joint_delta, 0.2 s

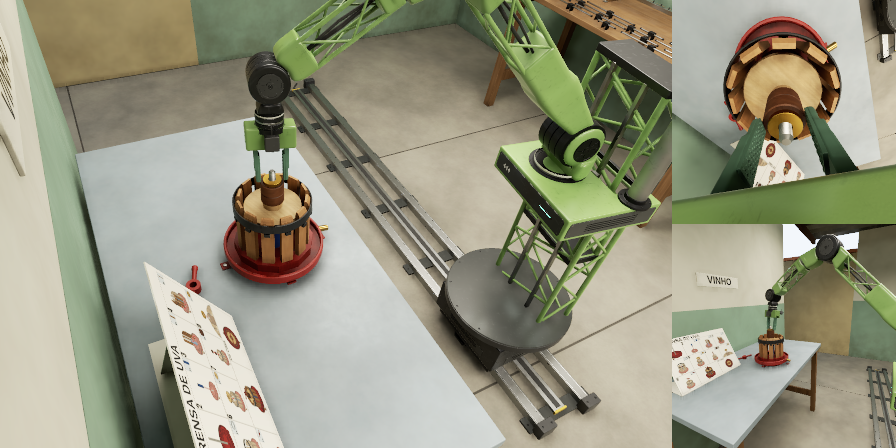R joints 0 40 86 9 54 -90, 943 24 1049, 2 13 -99, -99 11 0, 52. Torso joints 638. Base. Camera 1133 938 1819, -26 -66 -70, -95 31 7

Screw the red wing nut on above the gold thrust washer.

R501495495499510501500 B500500500
